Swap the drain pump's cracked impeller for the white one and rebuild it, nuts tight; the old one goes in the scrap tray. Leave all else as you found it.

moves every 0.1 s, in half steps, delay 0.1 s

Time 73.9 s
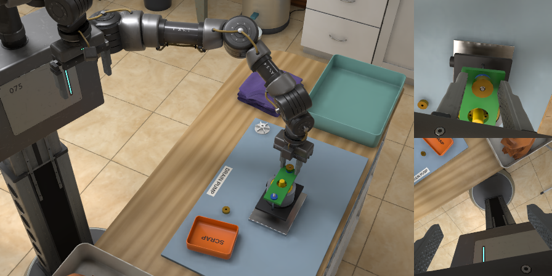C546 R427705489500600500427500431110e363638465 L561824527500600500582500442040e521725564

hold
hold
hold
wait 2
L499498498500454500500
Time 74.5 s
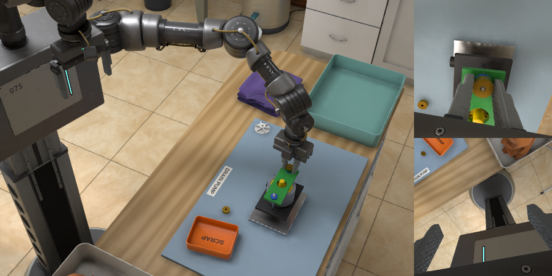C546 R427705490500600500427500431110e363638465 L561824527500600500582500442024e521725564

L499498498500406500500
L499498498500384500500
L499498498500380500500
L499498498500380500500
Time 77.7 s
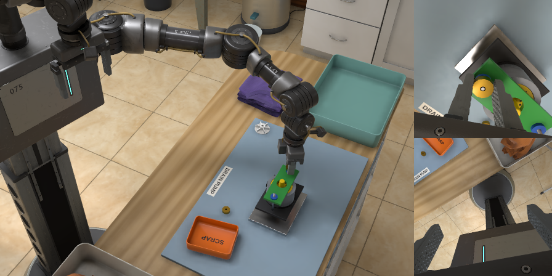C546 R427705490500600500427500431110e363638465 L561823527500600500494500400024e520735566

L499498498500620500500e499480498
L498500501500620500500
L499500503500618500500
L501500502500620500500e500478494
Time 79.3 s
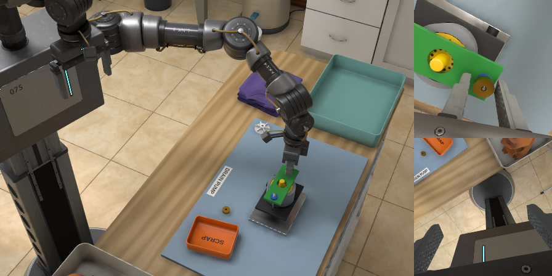C546 R427705489500600500427500431110e363638465 L561823526500600500535500594032e521726564

Re500500500 L499500498499620498500e501504502
L500502500500620500500
L498502501500620500500e501502502
L502494499500620500500e502502499
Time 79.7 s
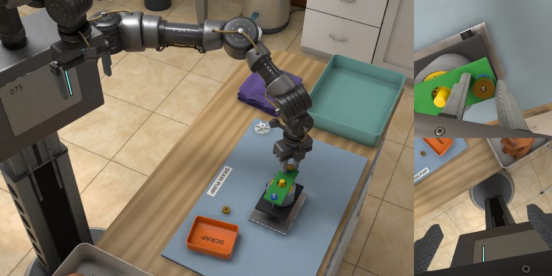C546 R427705489500600500427500431110e363638465 L561823526500600500594500535032e521726564

L499500502500620500500
L500500500500620500500e501498497
L499498498500604500486
L500500500500522500500
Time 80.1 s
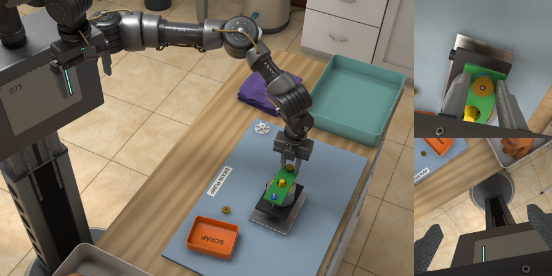C546 R427705489500600500427500431110e363638465 L561823526500600500588500452032e521725564

L500500500500434500500
L500500500500386500500
L500500500500376500500
L499500498500376500493
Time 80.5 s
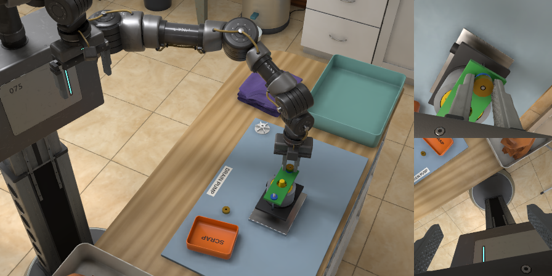C546 R427705490500600500427500431110e363638465 L561823526500600500600500494023e521727565

L499500498500374500504
L499500498500376500500
L499500498500376500500
L499500498500376500500e500506500
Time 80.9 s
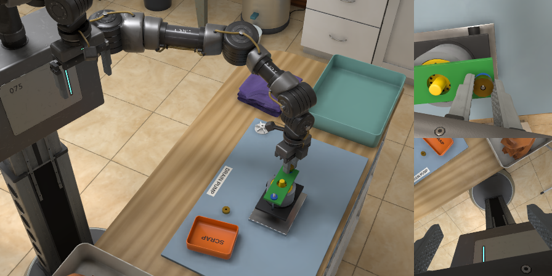C546 R427705490500600500427500431110e363638465 L561823526500600500558500581023e520733566

L499500498500376500500
L499500498500376500500e501498498
L499500498500378500500e498496501
L499500498500376500500e498498501
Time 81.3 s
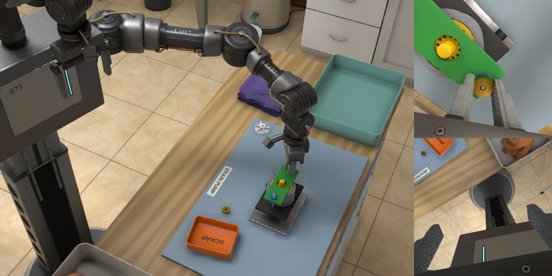C546 R427705490500600500427500431110e363638465 L561823527500600500484500599023e520733566

L499500498500374500500e501502498
L499500498500376500500e498500501
L499500498500376500500e498500501
L499500498500376500500e500502500
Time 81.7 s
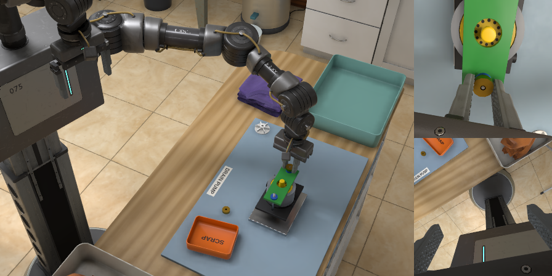C546 R427705490500600500427500431110e363638465 L561823527500600500413500550023e520733566

L499500498500376500500e501498498
L499500498500376500500
L499500498500374500500e498498501
L499500498500376500500
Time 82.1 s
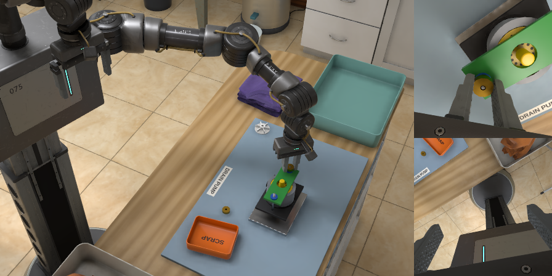C546 R427705490500600500427500431110e363638465 L561823527500600500407500464023e520733566

L499500498500376500500e500498500
L499500498500376500500e500496500
L499500498500374500500
L499498498500374500500
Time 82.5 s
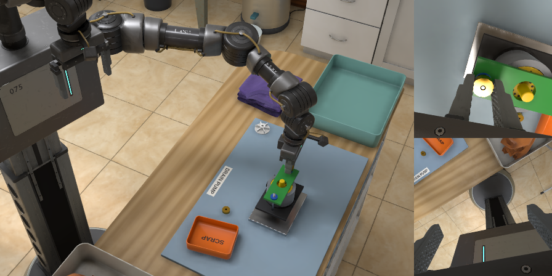C546 R427705490500600500427500431110e363638465 L561823527500600500469500405023e520733566

L499498498500384500500
L499500498500424500500
hold
hold
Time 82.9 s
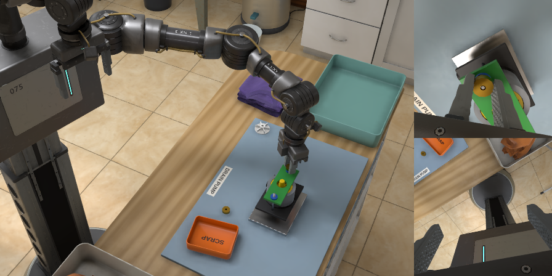C546 R427705490500600500427500431110e363638465 L561823527500600500535500406023e520736567

L499500498500500500500
hold
L499500498500526500510e501486498
L499500498500574500500
L499500498500610500500
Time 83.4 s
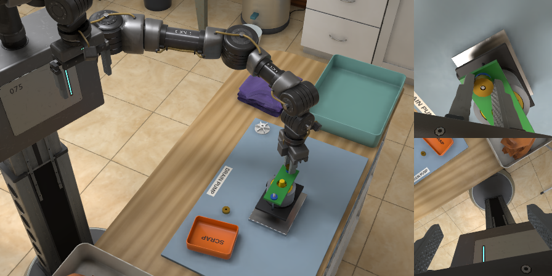C546 R427705490500600500427500431110e363638465 L561823527500600500529500404023e520735567

L500498500500622500500
L501498502500622500500
L501500502500624500500
L500500500500624500500e500480494
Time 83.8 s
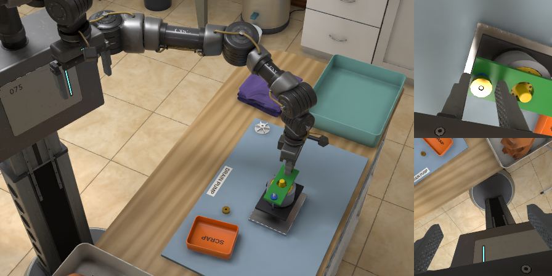C546 R427705489500600500427500431110e363638465 L561823526500600500450500414033e521732566

Re500500500 L499498498500624500500
L498498501500622500500
L500498500499624498500
L498502501500622500500e499494498
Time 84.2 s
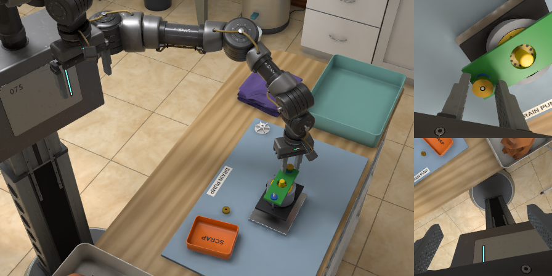C546 R427704489500600500427500431110e363638465 L561822526500600500401500485033e521727565

L500498500500624500500e498502501
L501500502500624500500
L501500502500624500500e499496498
L499500498500624500500e499502498
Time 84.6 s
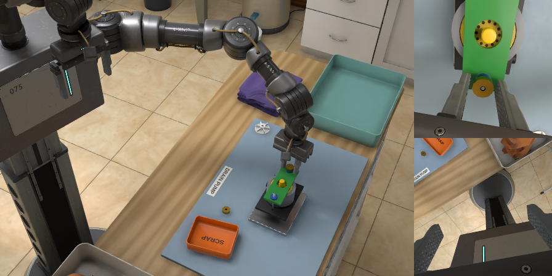C546 R427705489500600500427500431110e363638465 L561823526500600500426500567033e521726564

L499500498500624500500
L500500500499624498500e499498504
L500498500499624498500e502498506
L499500502500624500500e501504504
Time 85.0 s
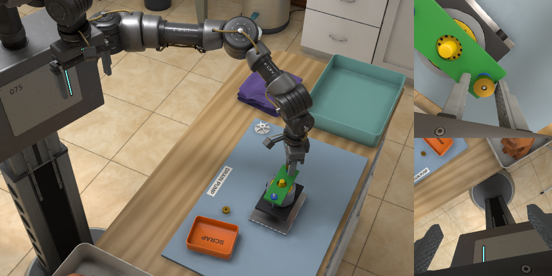C546 R427705489500600500427500431110e363638465 L561823526500600500505500600033e521725564

L500500500500624500500e500502500
L500500500500622500500e500500500
L500500500500624500500e502500499
L499498498500624500500e502502499
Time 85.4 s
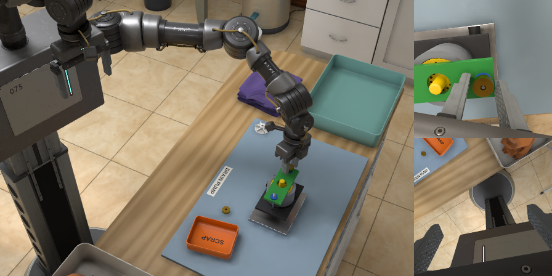C546 R427705490500600500427500431110e363638465 L561823526500600500581500559033e521726565

L498498501500624500500
L498500501500624500500e500500500
L500500500500624500500
L500500500500570500485
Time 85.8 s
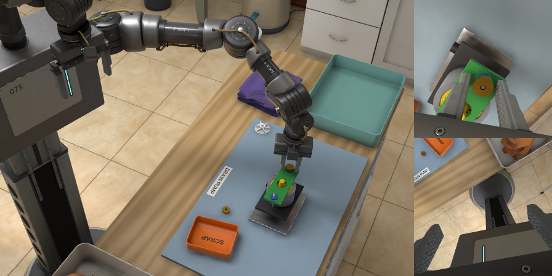C546 R427705489500600500427500431110e363638465 L561823526500600500597500474033e521725565

L499498498500476500500
L500498500500404500500
L500500500500378500500
L500500500500374500500
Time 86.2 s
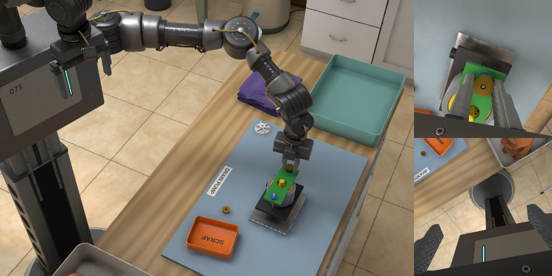C546 R427705489500600500427500431110e363638465 L561823526500600500597500475023e521726565

L500500500500376500500
L500500500500376500493
L498500501500376500504
L498500501500374500500
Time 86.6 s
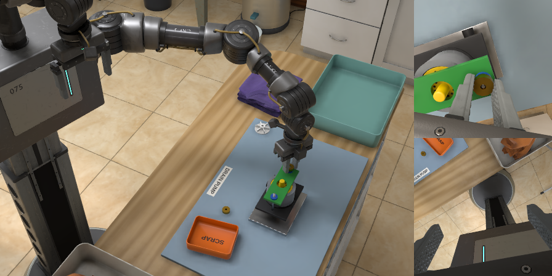C546 R427705489500600500427500431110e363638465 L561823526500600500573500568023e521732566

L498500501500376500500e499506503
L498500499500376500500e499496498
L498500499500376500500
L498500499500376500500e500500500
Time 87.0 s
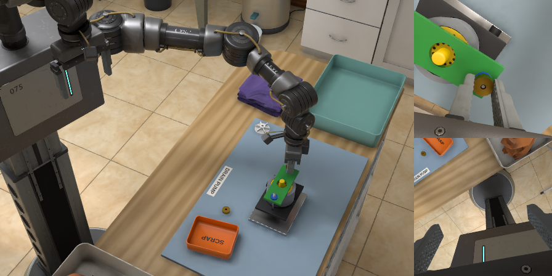C546 R427705489500600500427500431110e363638465 L561823527500600500504500600023e520733566

L498500499500376500500e498492501
L497500497500374500500
L497500497500376500500e498500501
L499500496500376500500
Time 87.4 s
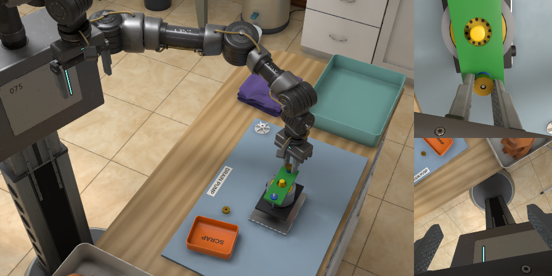C546 R427705490500600500427500431110e363638465 L561823527500600500424500566023e520733566

L499500496500378500500e498500501
Re499500502 L499500496500376500500e501496502
L499500496500376500500
L501500496500374500500e501498502
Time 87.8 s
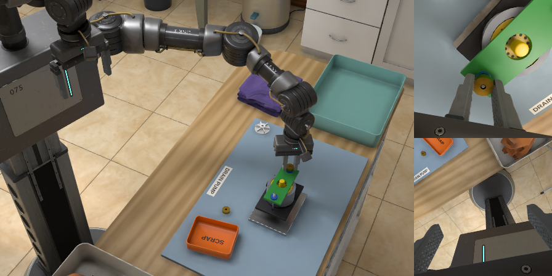C546 R427705490500600500427500431110e363639465 L561823527500600500401500483023e521733566

Re500502500 L501500496499376498500e500494500
L501500498499376498500
L501500498500376500500e498498499
L501500498500374500500
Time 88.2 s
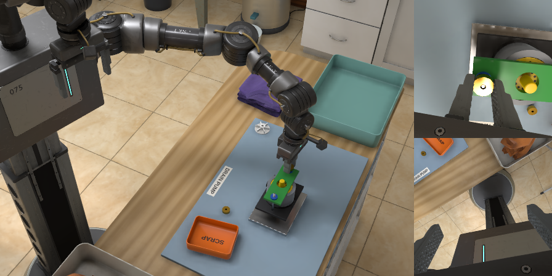C546 R427704490500600500427500431110e362638465 L561823527500600500451500413023e520733566

L501500497499376498500
L501500497499402498500
L502500499500450500500
hold
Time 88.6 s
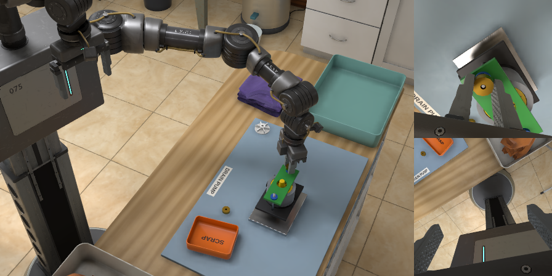C546 R427705489500600500427500431110e363638465 L561822526500600500531500405023e520735567

hold
hold
L502500499500550500510e500486500
L502500499500600500500
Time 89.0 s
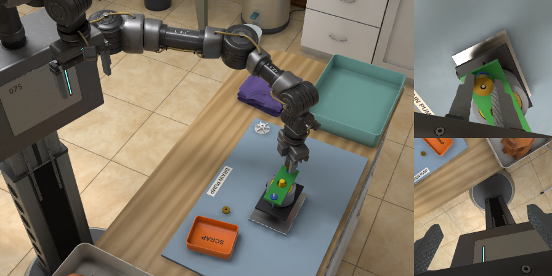C546 R427705489500600500427500431110e363638465 L561822526500600500538500407023e520735566

L502500499500622500500
L499498498500624500500
L498500501500626500500e503478495
L500498500500624500500
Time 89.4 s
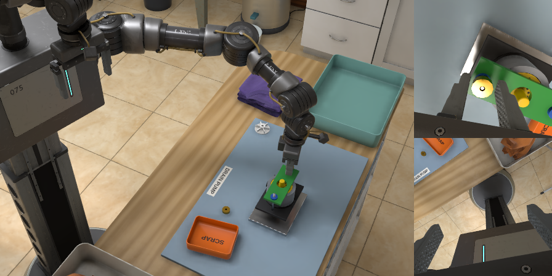C546 R427705489500600500427500431110e362639466 L561823526500600500461500408033e521732566

L500500500500624500500
L499500498500624500500
L500500500500624500500
L500498500500624500500
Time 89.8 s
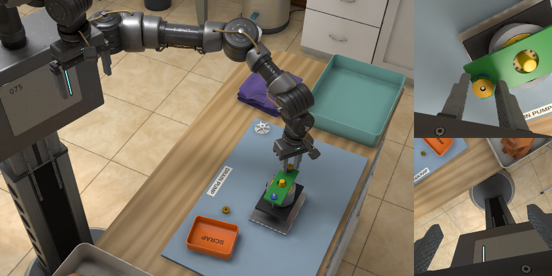C546 R427705489500600500427500431110e363638465 L561823526500600500404500472033e521728565

L498500501500624500500e502494499
L500500500500624500500e502500499
L498500501500624500500
L500498500500624500500e500500500
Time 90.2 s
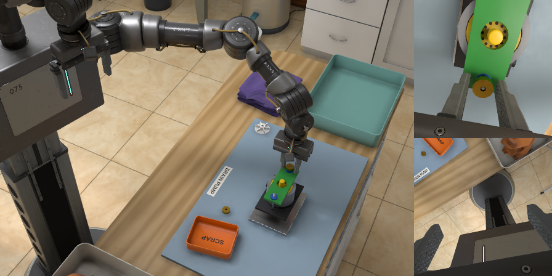C546 R427705489500600500427500431110e363638465 L561823526500600500418500558033e521726564

L500498500500624500500
L500502500500624500500e502506501
L500502500500624500500
L498500501500626500500e499504502
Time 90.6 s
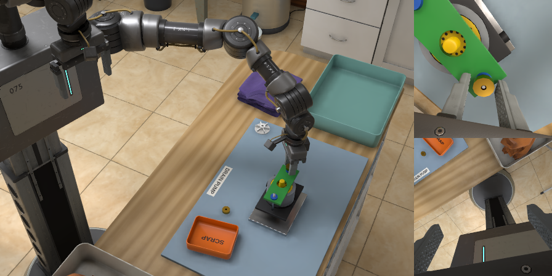C546 R427705489500600500427500431110e363638465 L561823526500600500493500600033e521725564

L500496500500624500500e501504502
L498500501500624500500
L500502500500626500500e502498499
Re499496498 L499500498500626500500e501502502
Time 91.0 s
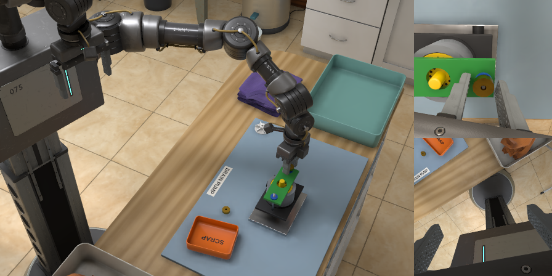C546 R427705490500600500427500431110e363639465 L561823526500600500573500568033e521726564

L500498500500624500500
L501498502500624500500e502494499
L498502501500624500500
L498500499500608500485
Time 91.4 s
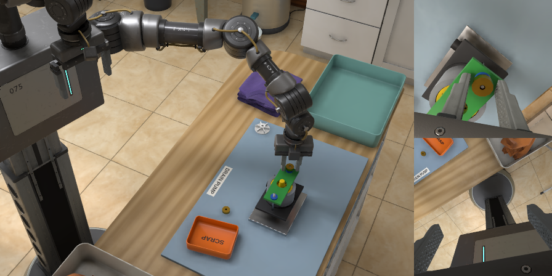C546 R427705489500600500427500431110e363638465 L561823526500600500599500485033e521725564

L499498498500526500500
L500498500500436500500
L500498500500386500500
L500498500500376500500
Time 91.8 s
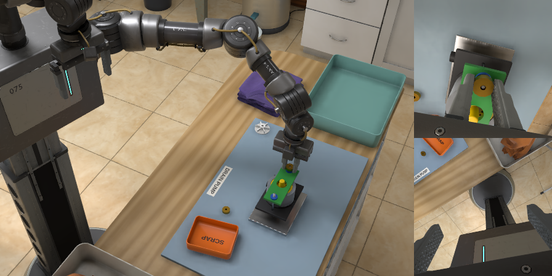C546 R427705489500600500427500431110e363638465 L561823526500600500596500473023e521726564

L500498500500374500493
L500498500500376500504
L500498500500376500500
L498498501500376500500
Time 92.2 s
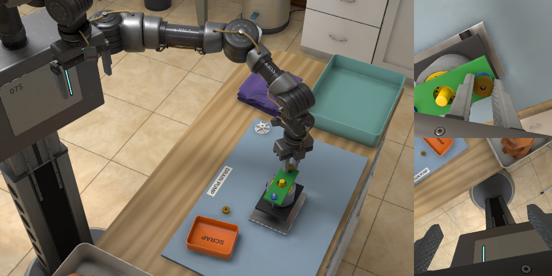C546 R427705489500600500427500431110e363638465 L561823526500600500587500550023e521729565

L498498501500376500500
L497498499500376500500e499508503
L497498499500376500500e500500500
L498498499500376500500e500500500
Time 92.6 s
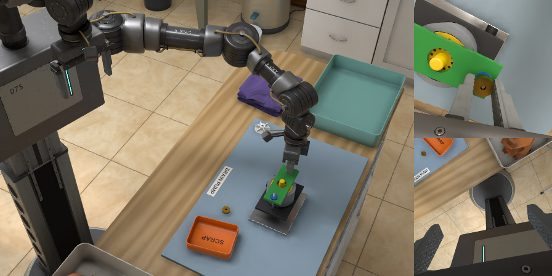C546 R428705489500600500427500431110e363638465 L561823526500600500516500599023e520733566

L498498499500376500500e499498502
L498498499500376500500e499496502
L498498499500376500500e502498499
L499498498500374500500e498498501
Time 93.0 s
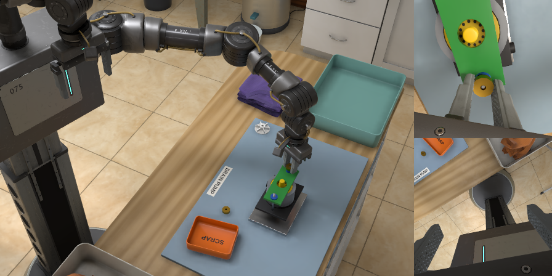C546 R428705490500600500427500431110e363638465 L561823527500600500434500575023e520733566

L499498496500374500500
L499498496500376500500e498500501
L499498496500376500500e499490498
L499498498500376500500
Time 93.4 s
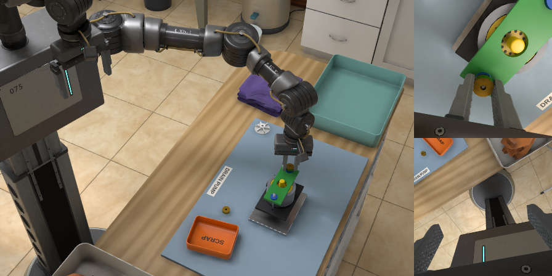C546 R427705490500600500427500431110e363638465 L561823527500600500401500484023e520732566

L501498498500374500500e499498498
L501498498500376500500
L501498498500374500500e499498498
L501498498500376500500
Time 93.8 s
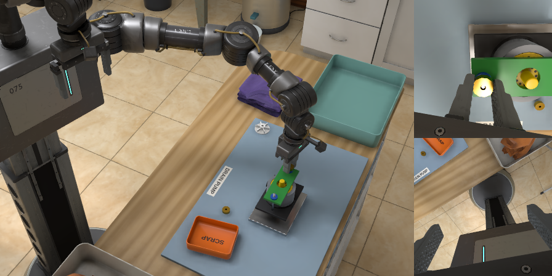C546 R427705490500600500427500431110e363638465 L561823527500600500441500419023e520733566

L501498498500378500500
L501498497500384500500
L501498497500424500500
L502498499500470500500
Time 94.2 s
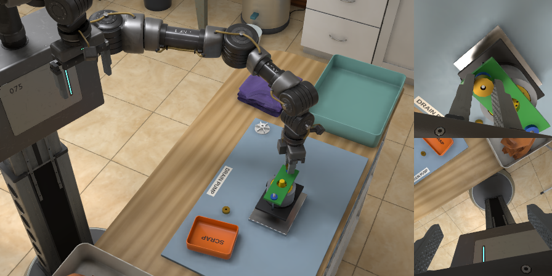C546 R427705490500600500427500431110e363638465 L561823526500600500524500403023e520735567

hold
hold
hold
L502498499500550500510
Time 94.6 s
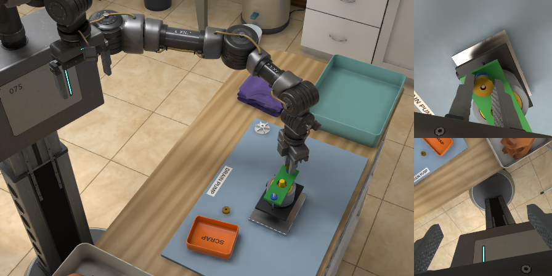C546 R427705489500600500427500431110e363638465 L561823526500600500537500407023e520736567

L502498499500600500500e499484498
L502498499500624500500
L501498497500626500500
L500500500500626500500e501478496
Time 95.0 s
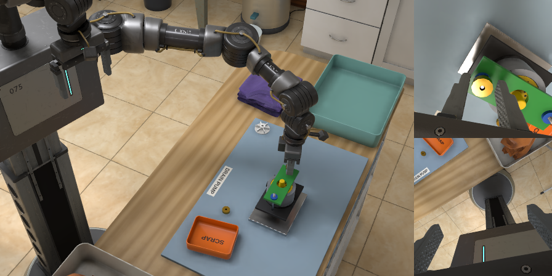C546 R427705489500600500427500431110e363638465 L561822526500600500472500404033e520733566

L500500500500624500500
L498500501500626500500
L498500501499626498500
L500498500499624498500e501474497
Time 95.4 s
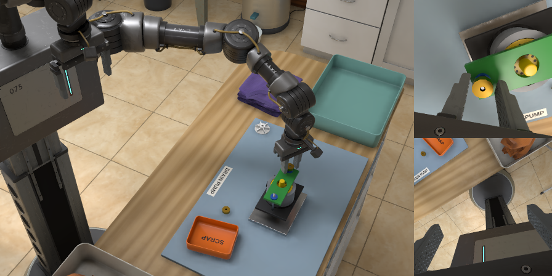C546 R427705489500600500427500431110e363638465 L561823526500600500407500462033e521729565

L501500502500624500500
L499498498500624500500e501490496
L500500500500624500500
L500498500500622500500e502502499
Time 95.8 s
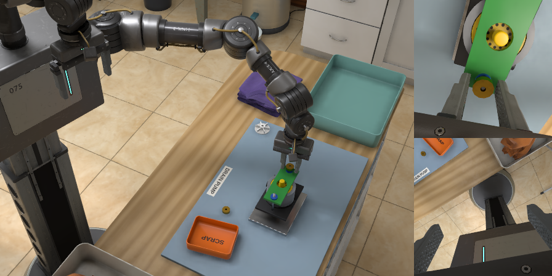C546 R427705489500600500427500431110e363638465 L561823526500600500419500558033e521726564

L498500501500622500500
L499502503500622500500e500502500
L500498500499624498500e501500504
Re500498500 L500500500499626498500e501504504
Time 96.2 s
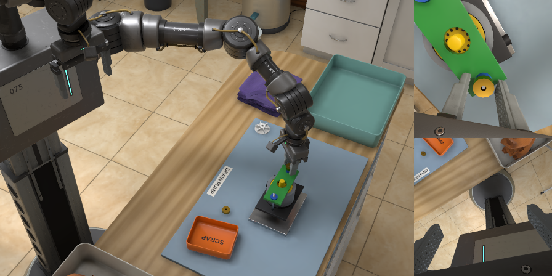C546 R427705490500600500427500431110e363638465 L561823526500600500482500598033e521725564

L500500500500624500500
L500500500500624500500e498502499
L499496498500624500500e500504500
L498500501500624500500
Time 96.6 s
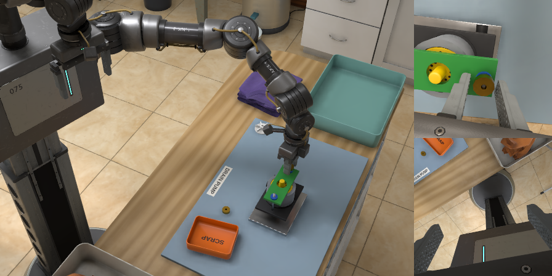C546 R427705489500600500427500431110e363638465 L561822526500600500566500575033e521725564

L500500500500624500500e501498498
L500500500500624500500e502502501
Re502500499 L498500501500624500500e501504504
L498498501500624500500
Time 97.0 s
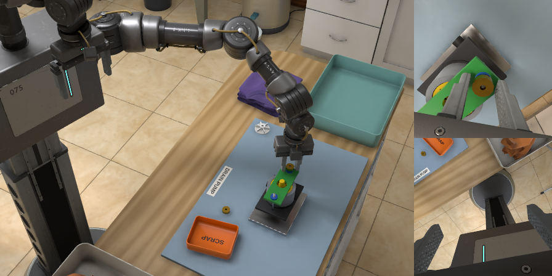C546 R427705489500600500427500431110e362639466 L561823526500600500599500486033e521726564

L500498500500608500485
L500502500500526500500
L499498498500436500500
L500500500500386500500
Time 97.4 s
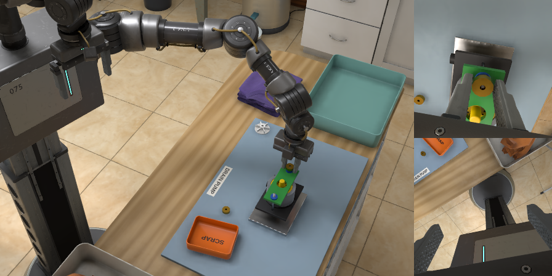C546 R427705489500600500427500431110e363638465 L561823526500600500589500455025e521724564

L500500500500374500500
L500500500499374498500
L500500500500374500492
L500500500500376500500
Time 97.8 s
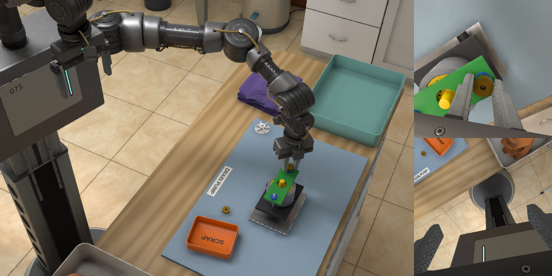C546 R427705489500600500427500431110e363638465 L561822526500600500592500540024e521729565

L500498500500376500500
L499498498500376500500e497508503
L499498498500376500500e498500501
L497498499500374500500
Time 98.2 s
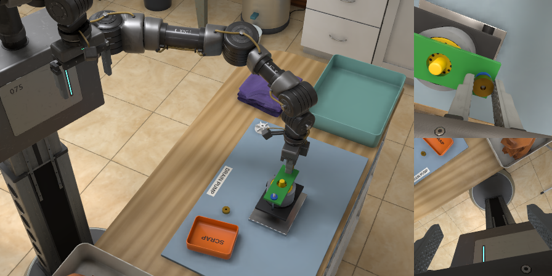C546 R427705490500600500427500431110e363638465 L561822526500600500527500596024e521732566

L498498499500374500500e502498499
L498498499500376500500
L499498498500376500500e499496498
L499498498500376500500e499496498
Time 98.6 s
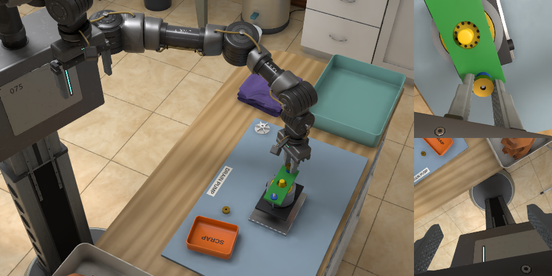C546 R428705490500600500427500431110e363638465 L561822527500600500441500581024e520732567

L499498498500376500500e498496501
L499498498500376500500e500500500
L499498498500376500500e500500500
L499498498500376500500e498498501
